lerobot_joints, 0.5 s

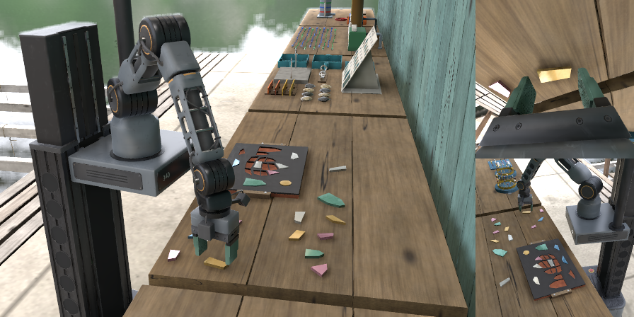R joints 36 46 102 0 32 -120, 432 -267 857, 0 0 -100, 100 -10 0, 68. Torso joints 554. Base. Camera 884 -1187 1506, -36 85 -38, 92 39 -2
{"j1.pos": 35.6, "j2.pos": 45.7, "j3.pos": 102.1, "j4.pos": -0.1, "j5.pos": 32.4, "j6.pos": -119.8, "grip.pos": 73, "t1.pos": 553.8, "forward.pos": 0.0, "left.pos": 0.0, "turn_left.pos": 0.0}

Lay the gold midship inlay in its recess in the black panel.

{"j1.pos": 35.5, "j2.pos": 47.5, "j3.pos": 101.5, "j4.pos": 0.0, "j5.pos": 31.3, "j6.pos": -119.8, "grip.pos": 65, "t1.pos": 553.8, "forward.pos": -0.1, "left.pos": 0.0, "turn_left.pos": 0.0}
